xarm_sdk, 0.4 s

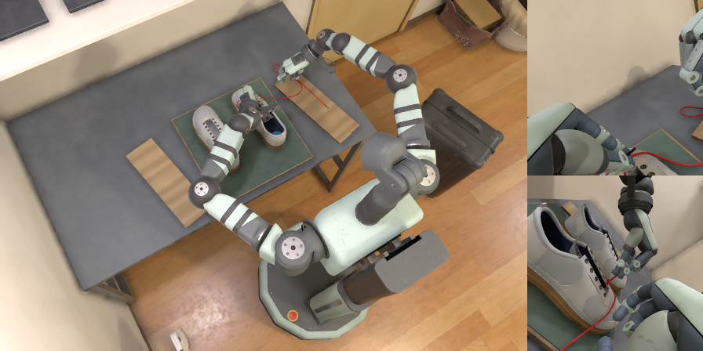R 612 -138 892, 2 22 -98, 13 97 22, 12, tips 14 22 90, 14 57 92, 6 36 63, -8 34 56. L 612 -7 892, 15 -47 -87, -98 4 -19, 0, tips 11 -34 106, 14 -44 106, 5 -37 57, -8 -35 51. Base. Camera -35 455 2260, 26 -23 -94, -52 -85 6
right.set_servo_cartesian([611.6, -138.0, 891.5, 167.4, -0.7, 172.5])
right.set_gripper_position(122)
right.move_thumb(14.4, 22.4, 90.1)
right.move_index(14.4, 56.9, 91.6)
right.move_middle(5.5, 36.1, 62.8)
right.move_ring(-8.5, 33.8, 55.8)
left.set_servo_cartesian([612.3, -7.4, 891.8, -167.7, -27.1, -97.9])
left.set_gripper_position(0)
left.move_thumb(11.2, -34.0, 105.9)
left.move_index(13.8, -43.9, 105.6)
left.move_middle(5.0, -36.8, 56.8)
left.move_ring(-8.3, -34.7, 50.7)
base.move(0.0, 0.0, 0.0)

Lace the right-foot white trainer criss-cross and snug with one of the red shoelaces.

right.set_servo_cartesian([590.3, -169.2, 872.0, 171.0, -0.4, 177.4])
right.set_gripper_position(127)
right.move_thumb(13.7, 22.0, 90.5)
right.move_index(14.4, 57.1, 91.6)
right.move_middle(5.5, 36.1, 62.9)
right.move_ring(-8.5, 33.7, 55.3)
left.set_servo_cartesian([613.5, -3.2, 920.4, -165.7, -42.0, -90.7])
left.set_gripper_position(1)
left.move_thumb(13.1, -46.0, 102.9)
left.move_index(15.4, -35.5, 102.7)
left.move_middle(5.0, -36.9, 55.8)
left.move_ring(-8.3, -34.7, 49.7)
base.move(-0.1, 0.0, 0.0)
